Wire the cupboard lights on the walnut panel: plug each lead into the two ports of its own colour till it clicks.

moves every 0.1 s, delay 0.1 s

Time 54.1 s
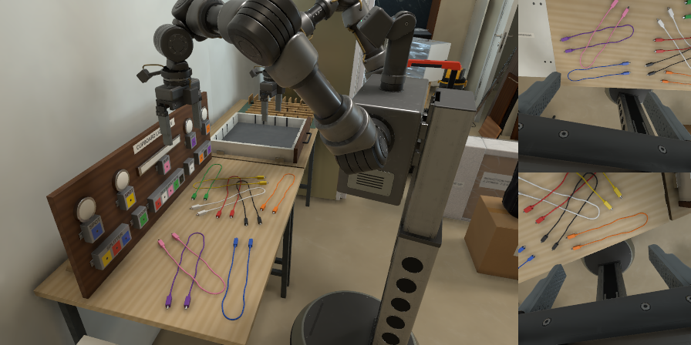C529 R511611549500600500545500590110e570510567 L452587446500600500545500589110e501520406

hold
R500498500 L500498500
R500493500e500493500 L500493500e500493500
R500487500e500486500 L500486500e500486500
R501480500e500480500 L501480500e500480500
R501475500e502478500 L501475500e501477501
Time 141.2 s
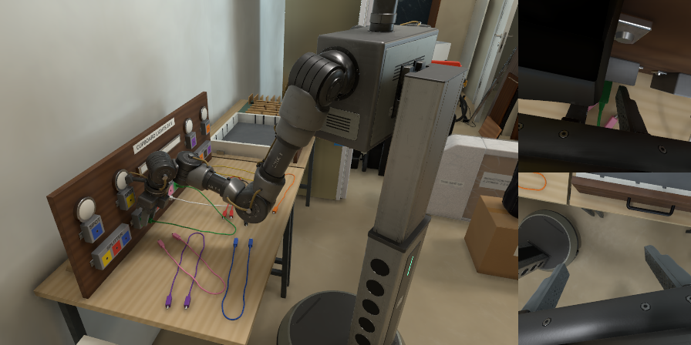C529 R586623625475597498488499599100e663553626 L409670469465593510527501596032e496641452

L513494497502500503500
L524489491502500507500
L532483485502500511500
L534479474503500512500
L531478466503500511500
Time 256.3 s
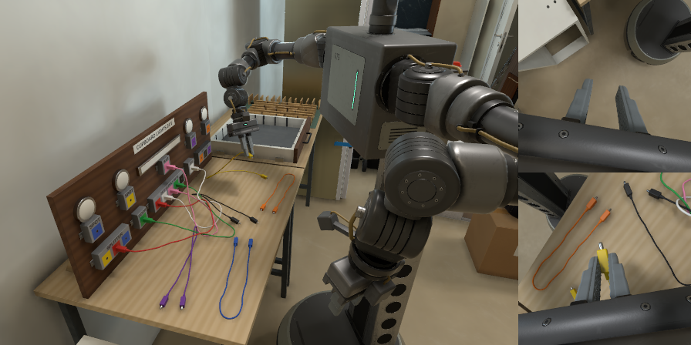C529 R489645535521591464413500450012e499566614 L534623347488597523588500548032e602551322

R480473448500518500500e470491467
R480473448500518500500e470493462
R480474448500519500500e472491461
R478477448499520500500e473490457
R476482449500522500500
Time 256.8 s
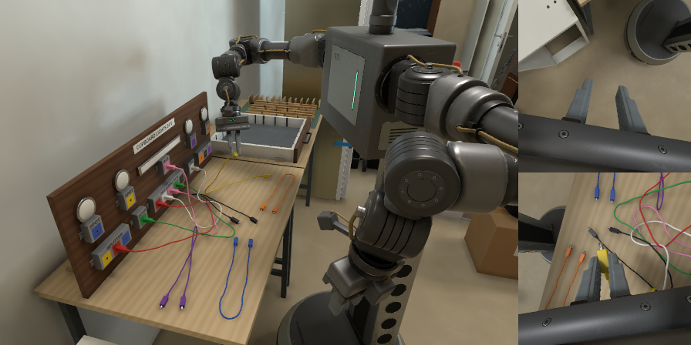C529 R478631508509591459402500480012e483561596 L534623347488597523588500548032e602552322

R473490452500524500500
R472497456500525500500
R470500458499526501500
R470502458500527501500
R470503459500527501500
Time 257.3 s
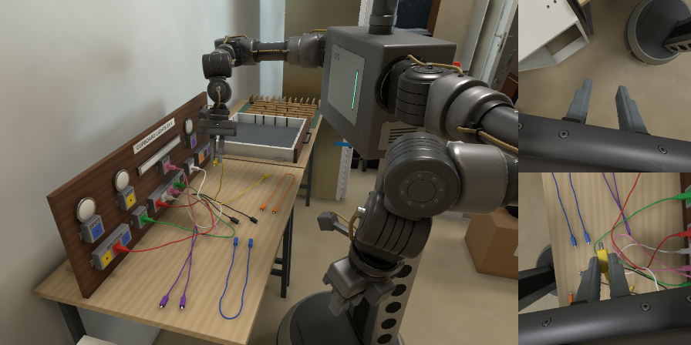C529 R464627484491591459402501522012e471559573 L534623347488597523588500548032e602552322

R470503460500527501500
R470503461500528501500e494497447
R470504462500529500500e497495444
R471506470500531501500
R472509479500533501500
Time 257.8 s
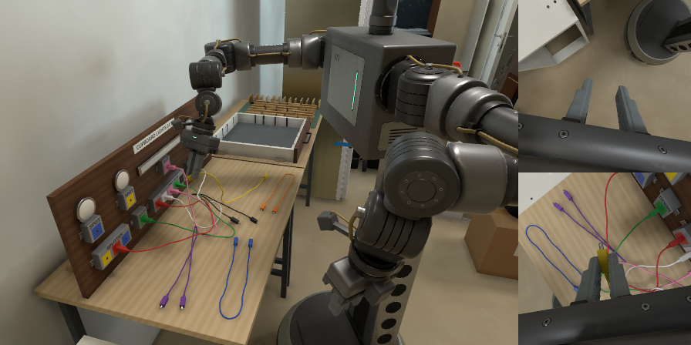C529 R448628463473591468424501565012e467558546 L534623347488597523588500548032e602552322

R473511488500534501500e505494456
R474512494500536501500e507495457
R474512496500536501500e510502456
R475513496500536500500e513508454
R473513496500535501500
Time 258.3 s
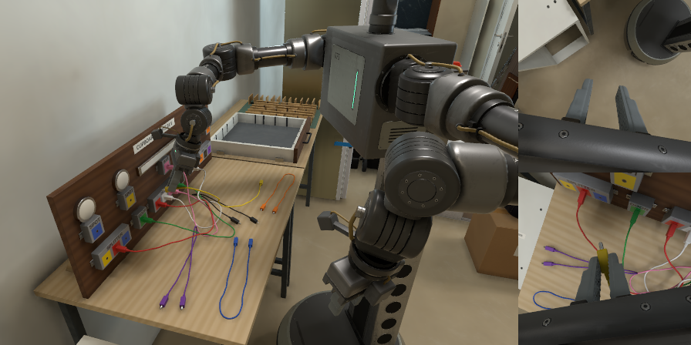C529 R434633456459591489476500597012e469558522 L534623347488597523588500548032e601551322

R472515497500533501500
R471517501501524501500
R468518505501516500500
R470516507500509500500
R476513507
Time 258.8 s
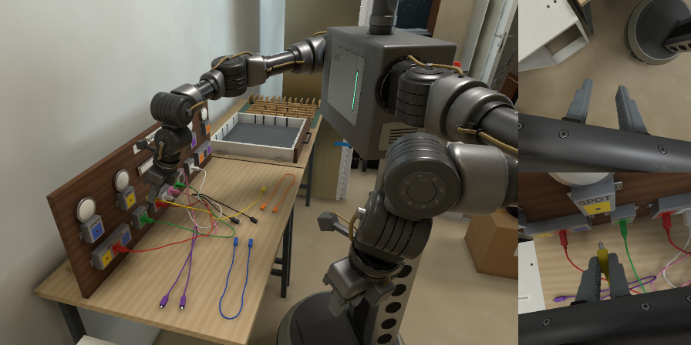C529 R420641455459591510524500597012e479563498 L534623347488597523588500548032e602552322

R485508506
R493504504
Re502502500
hold
hold
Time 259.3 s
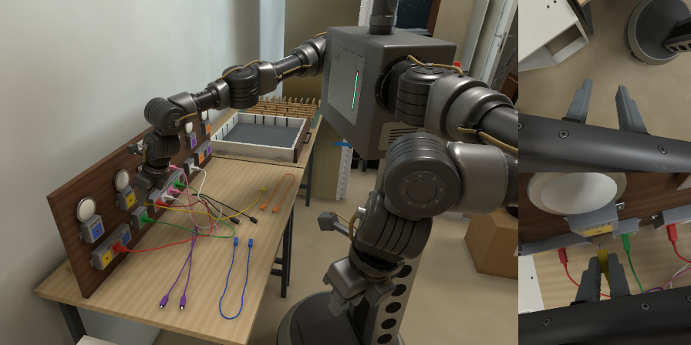C529 R413645457459590511527500596012e486567488 L534623347488597523588500548032e602552322

hold
hold
R496498498500500501500
R494499500e502499497
R492501502e495500506
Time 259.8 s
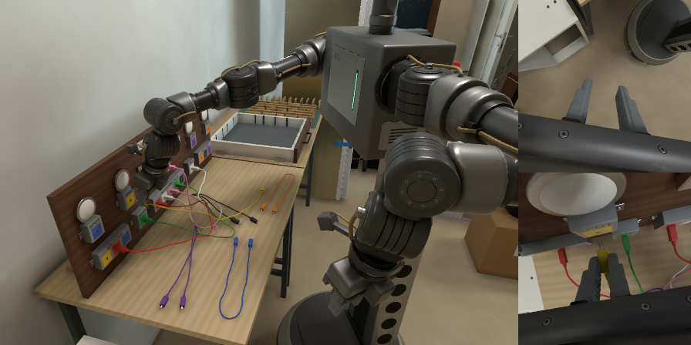C529 R412645457458590511527501596012e487567487 L534623347488597523588500548032e602552322

R490501505501501500500e489502515
R487500505e491502512
R487499504e495500506
R486500503
R484500504
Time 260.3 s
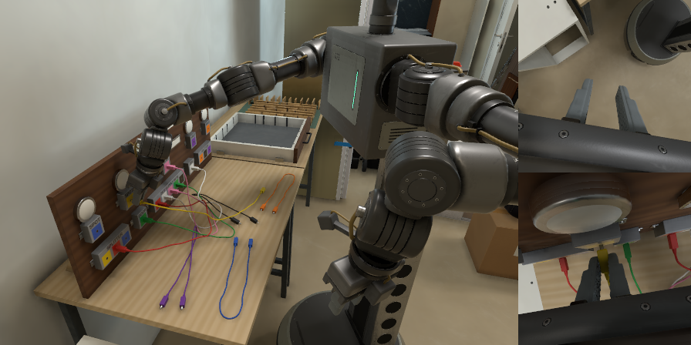C529 R408645459459590512527500596012e484568491 L534623347488597523588500548032e602552322

hold
hold
R488500504
hold
R488500504500501503500
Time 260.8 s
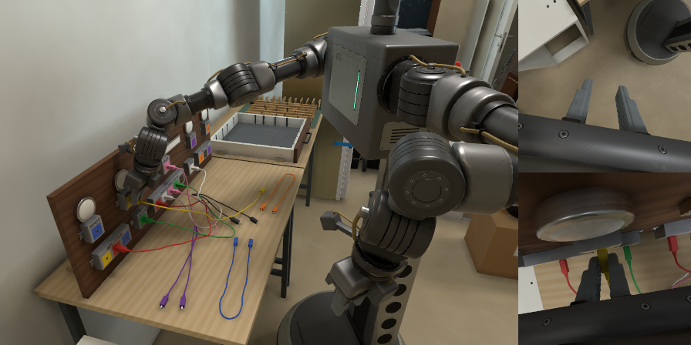C529 R407645459460591512527499596012e483568492 L535623347488597523588500548032e602552322

L496500501
hold
R490500503
R494500502e498504504
R498500500e497506506 L498500501
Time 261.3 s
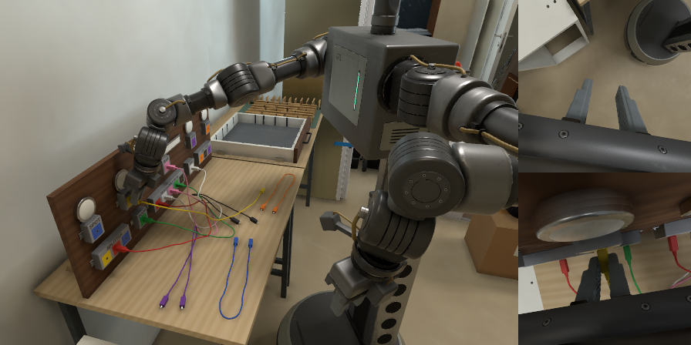C529 R407645459460591512527499596012e483568492 L535623347488597523588500548032e601552322

R500500500e497507507
R501500500e497506506 L500500501
hold
R501500500
hold
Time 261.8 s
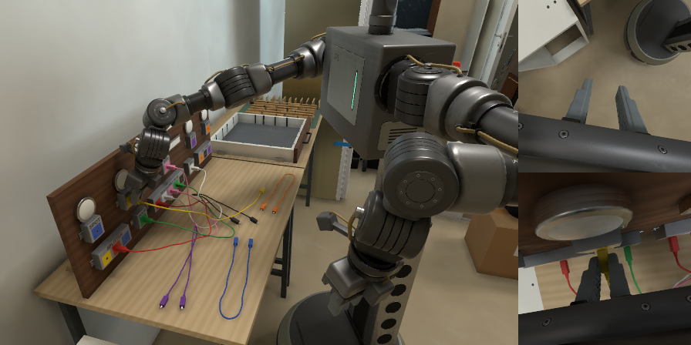C529 R407645459458590512528500596012e482570495 L534624347488597523588500548032e601552322

hold
R502500500500500500520
hold
hold
hold
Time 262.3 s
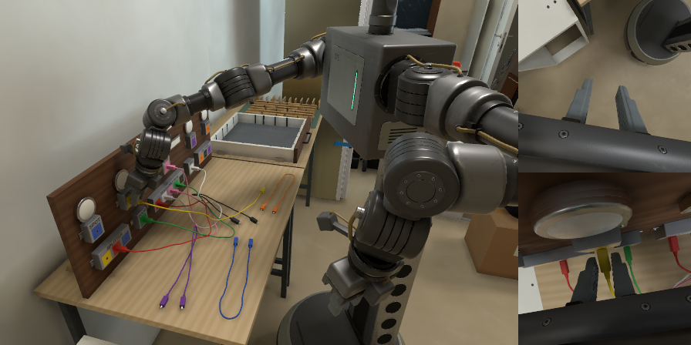C529 R408645459458590512528500596026e482571495 L534624347488597523588500548032e601552322

R501499500
R506494499500500499500e496502507
R513488497500498499500e491505516
R523481497499492499500
R531477498499486499500
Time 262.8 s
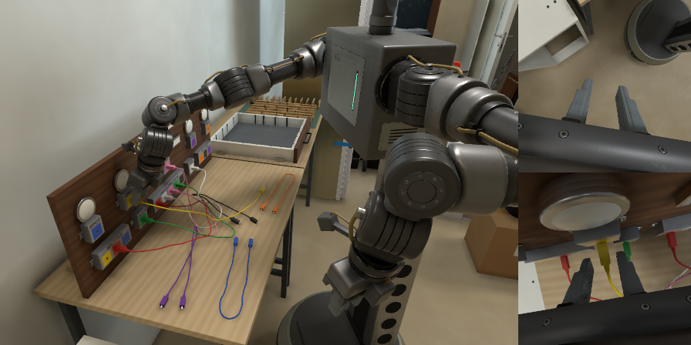C529 R410643458458590512527500596032e480572499 L534624347488597523588500548032e602552322

R527480502500480500500e484505536
R520488505500476500500e483495538
R518494508501473499500e483491542
R520494509501468499500e484490546
R521493509501465499500e485484549
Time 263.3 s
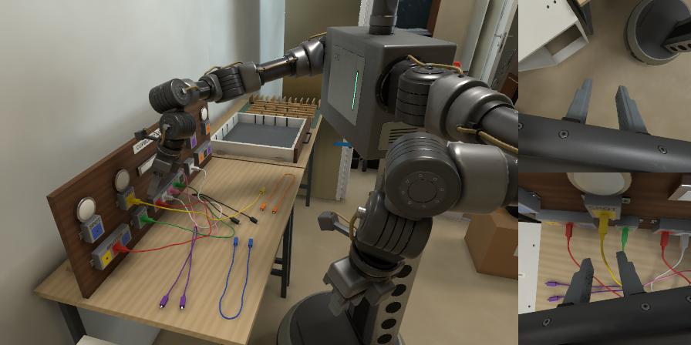C529 R422634458456590496491500600032e472573518 L534623347488597523588500548032e602552322

R520492509500466499500e487477546
R518494508500470498500e491477538
R514496506500477499500e495485526
R509497503500485499500
R504499501500493499500
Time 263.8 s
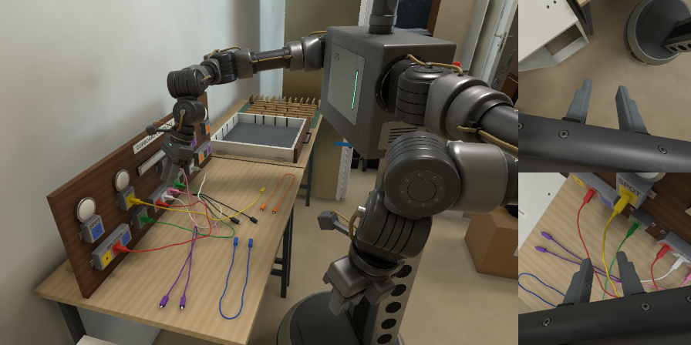C529 R432631462464590475442499582032e467564538 L534623347488597523588500548032e602552322

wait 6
R500500501
hold
hold
hold
B500500502
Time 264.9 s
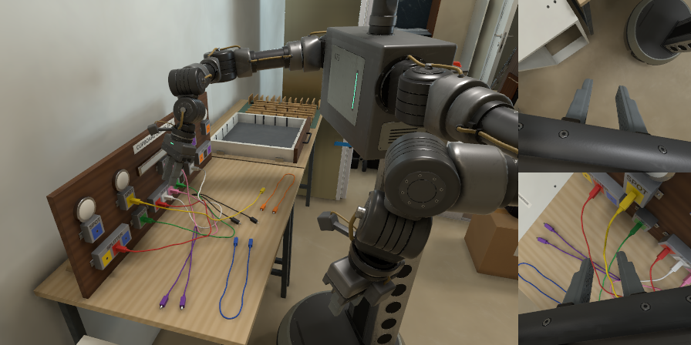C529 R433631463467590473437500578032e467564540 L534623347488597523588500548032e602552322

B500500511
B500500526
R501499498 L502500499 B500500542
R502499497 B500500555
B500500564
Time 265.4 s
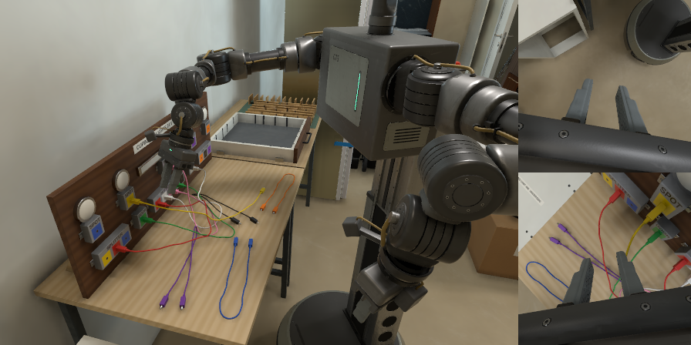C529 R435631449470590470431500572032e463564532 L546623343486597521583500556032e613552324

B500500569
R501500500 B500500569
L501499501 B500500565
L500499501 B500500557
B500500546
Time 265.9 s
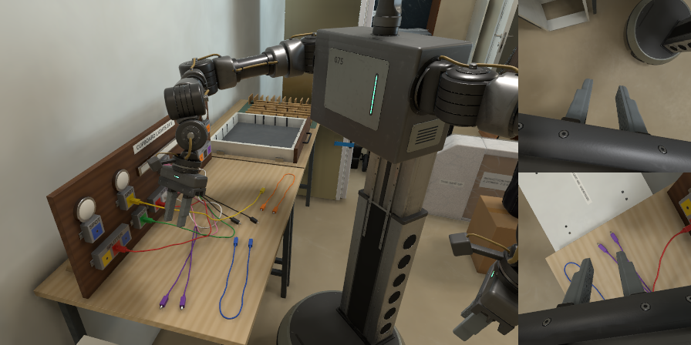C529 R449631411478591464415500553032e455564499 L583623336481597517567500575032e651552335

R499500501 B500500532
R498500502 L498500501 B500500517
R497500503 L497500501
L497499501
hold
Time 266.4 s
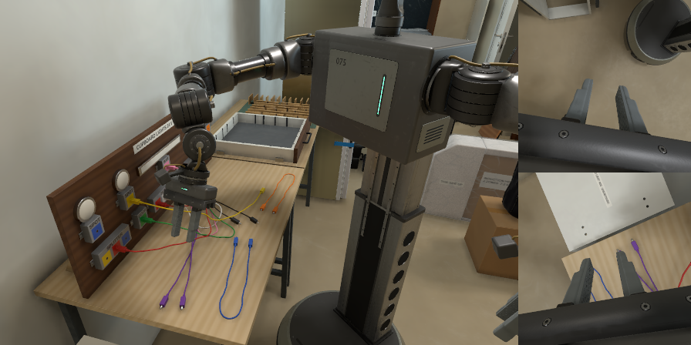C529 R454631400481591462411500545032e454564485 L594624336480597516560500580032e666552342

hold
hold
hold
R500500500
hold
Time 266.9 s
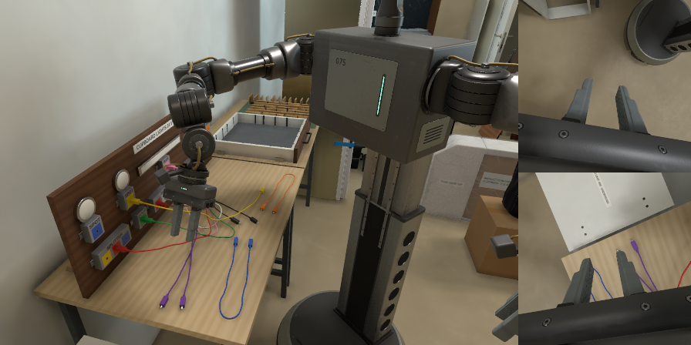C529 R454631400481591462411500545032e454564485 L594623336480597516560500580032e666552342

hold
hold
R497505502500499500500
R494513505500497500500
R488524510500495500500
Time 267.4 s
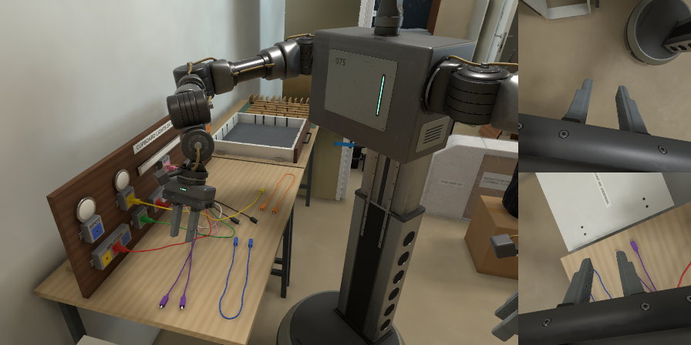C529 R454632401481591462410500545032e454564486 L594623336480597516560500580032e666552342

R482532513500492500500
R477541517500490500500
R475547519499489500500
R475550520499489500500
R476549518500489500500e500520516
